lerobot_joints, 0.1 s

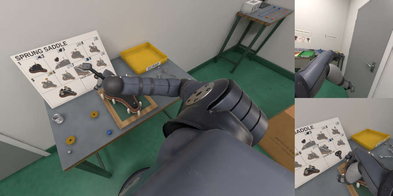R joints 27 43 -40 123 1 -87 124, 563 -234 955, 62 33 -71, 47 -88 -1, 34, tips 15 13 124, 15 80 125, 6 43 74, -10 40 66, -21 39 60. L joints 30 19 1 142 -23 -99 67, 503 359 1205, 86 8 -50, -17 -89 -42, 96, tips 15 12 123, 21 -106 124, 4 -106 125, -13 -107 122, -28 -104 102. Torso joints 714. Base. Head -50 53. Camera 97 -57 1417, 38 -46 -80, -77 -64 0
{"right_j1.pos": 26.7, "right_j2.pos": 43.3, "right_j3.pos": -40.1, "right_j4.pos": 123.0, "right_j5.pos": 1.4, "right_j6.pos": -87.0, "right_j7.pos": 124.4, "right_grip.pos": 35, "right_thumb_x.pos": 15.3, "right_thumb_y.pos": 13.2, "right_thumb_z.pos": 124.0, "right_index_x.pos": 15.0, "right_index_y.pos": 80.3, "right_index_z.pos": 125.4, "right_middle_x.pos": 6.2, "right_middle_y.pos": 43.4, "right_middle_z.pos": 74.1, "right_ring_x.pos": -9.7, "right_ring_y.pos": 40.1, "right_ring_z.pos": 65.7, "right_little_x.pos": -21.5, "right_little_y.pos": 38.9, "right_little_z.pos": 59.8, "left_j1.pos": 29.5, "left_j2.pos": 19.1, "left_j3.pos": 0.6, "left_j4.pos": 142.4, "left_j5.pos": -23.2, "left_j6.pos": -99.2, "left_j7.pos": 67.5, "left_grip.pos": 100, "left_thumb_x.pos": 15.0, "left_thumb_y.pos": 12.0, "left_thumb_z.pos": 123.1, "left_index_x.pos": 21.1, "left_index_y.pos": -105.7, "left_index_z.pos": 124.2, "left_middle_x.pos": 4.0, "left_middle_y.pos": -106.2, "left_middle_z.pos": 125.3, "left_ring_x.pos": -12.6, "left_ring_y.pos": -106.9, "left_ring_z.pos": 121.5, "left_little_x.pos": -28.2, "left_little_y.pos": -104.4, "left_little_z.pos": 102.2, "t1.pos": 714.1, "forward.pos": 0.0, "left.pos": 0.0, "turn_left.pos": 0.0, "pan.pos": -50.0, "tilt.pos": 53.5}

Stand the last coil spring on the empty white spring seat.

{"right_j1.pos": 30.0, "right_j2.pos": 37.4, "right_j3.pos": -43.8, "right_j4.pos": 119.8, "right_j5.pos": -0.6, "right_j6.pos": -84.9, "right_j7.pos": 122.3, "right_grip.pos": 35, "right_thumb_x.pos": 15.4, "right_thumb_y.pos": 13.0, "right_thumb_z.pos": 124.0, "right_index_x.pos": 15.0, "right_index_y.pos": 80.5, "right_index_z.pos": 125.5, "right_middle_x.pos": 6.2, "right_middle_y.pos": 43.5, "right_middle_z.pos": 73.8, "right_ring_x.pos": -9.7, "right_ring_y.pos": 40.0, "right_ring_z.pos": 65.7, "right_little_x.pos": -21.4, "right_little_y.pos": 38.9, "right_little_z.pos": 59.7, "left_j1.pos": 29.6, "left_j2.pos": 19.1, "left_j3.pos": 0.6, "left_j4.pos": 142.5, "left_j5.pos": -23.1, "left_j6.pos": -99.3, "left_j7.pos": 67.4, "left_grip.pos": 100, "left_thumb_x.pos": 15.0, "left_thumb_y.pos": 11.9, "left_thumb_z.pos": 123.1, "left_index_x.pos": 21.1, "left_index_y.pos": -105.6, "left_index_z.pos": 124.2, "left_middle_x.pos": 4.0, "left_middle_y.pos": -106.2, "left_middle_z.pos": 125.3, "left_ring_x.pos": -12.6, "left_ring_y.pos": -106.9, "left_ring_z.pos": 121.5, "left_little_x.pos": -28.2, "left_little_y.pos": -104.4, "left_little_z.pos": 102.2, "t1.pos": 713.4, "forward.pos": 0.0, "left.pos": 0.0, "turn_left.pos": 0.0, "pan.pos": -49.9, "tilt.pos": 53.5}
